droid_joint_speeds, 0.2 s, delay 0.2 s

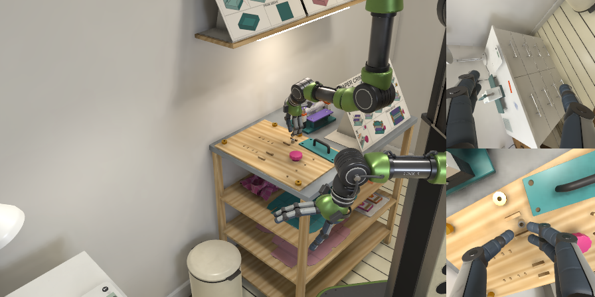R joints 63 -10 90 -10 -42 -165, 240 -562 68, 0 0 -100, -29 96 0, 21, tips 0 -20 145, 12 18 147, -12 19 147. L joints -5 -26 121 0 -85 0, 416 191 198, 76 -7 -65, -64 6 -76, 126, tips 0 75 145, 12 -74 147, -12 -74 147. Torso joints 838. Base. Camera 657 1027 996, -6 -85 -52, -99 10 -6

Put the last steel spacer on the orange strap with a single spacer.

[0.01, 0.08, -0.31, -0.05, 0.23, 0.06, 0.83, 0.000, 0.000, 0.000, 0.000, 0.000, 0.000, 0.000, 0.000, 0.000, 0.00, 0.00, 0.00, 0.00, 0.00, 0.00, 0.00, 0.000, 0.000, 0.000, 0.000, 0.000, 0.000, 0.000, 0.000, 0.000, 0.000, 0.000, 0.000, 0.00]
